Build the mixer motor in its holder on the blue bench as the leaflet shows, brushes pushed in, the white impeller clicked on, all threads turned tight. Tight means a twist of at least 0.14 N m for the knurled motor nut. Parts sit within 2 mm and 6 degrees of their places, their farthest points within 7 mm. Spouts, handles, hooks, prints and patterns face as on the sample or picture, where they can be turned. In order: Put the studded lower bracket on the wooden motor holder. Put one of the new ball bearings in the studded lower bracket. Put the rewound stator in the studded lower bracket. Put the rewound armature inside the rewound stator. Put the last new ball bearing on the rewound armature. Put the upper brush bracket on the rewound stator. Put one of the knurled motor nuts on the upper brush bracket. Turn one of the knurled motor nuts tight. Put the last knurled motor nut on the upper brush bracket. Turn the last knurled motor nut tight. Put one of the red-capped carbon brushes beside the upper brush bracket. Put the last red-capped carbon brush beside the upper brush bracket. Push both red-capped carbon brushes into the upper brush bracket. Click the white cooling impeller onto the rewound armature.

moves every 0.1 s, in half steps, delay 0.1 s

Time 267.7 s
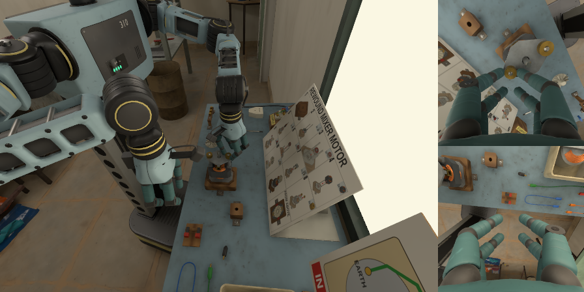C544 R465590310500600499503499400024t519480631i519520631m481521631r481480631e394541284 L500617364499600501428499569018t518516632i519482631m481488631r481512631e495553439

Lm500505500r500495500
Lm500505500r500495500
Lt500493498i500510497m500509496r500491496
Lt500482492i500527487m500524485r500476485
Lt500472484i500539474m500536471r500464471
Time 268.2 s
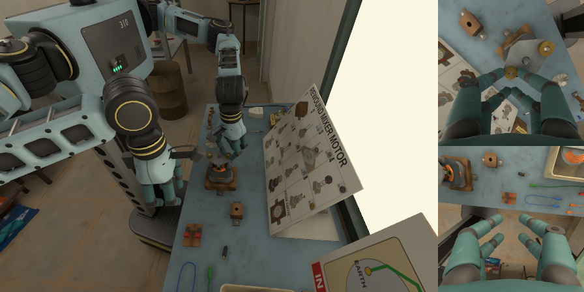C544 R465590310500600499503499400024t519480631i519520631m481521631r481480631e394541284 L500617364499600501428499569016t518516631i519484631m481494631r481506631e495553439

Lt500471482i500541470m500537467r500463467
Lt500471483m500537468r500463468
hold
hold
L505502502500512500500
L507502501500526500500
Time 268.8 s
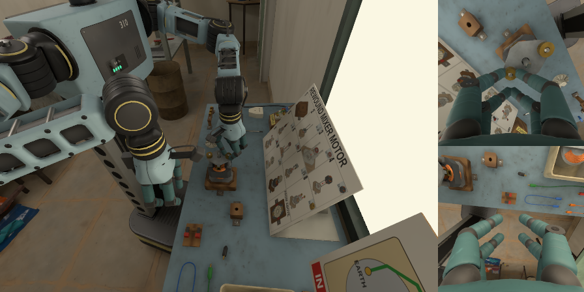C544 R465590309500600499503499400024t519480631i519520631m481521631r481480631e394541284 L500617363499600501428499569012t518513630i519485630m481495630r481505630e495553439

L506502499499538498500
L505502497499542498500
L505502496499544498500
L505502496500544500500
L505502496500544500500
